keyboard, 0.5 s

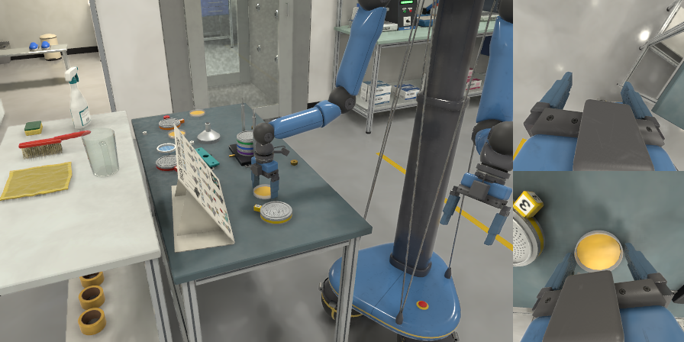R 12 804 1323, 0 100 0, -64 0 77, 94. L 472 597 785, -33 90 -28, -65 0 76, 93. Base. Camera 822, -1 48 88, 100 2 0

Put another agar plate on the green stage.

R> x4
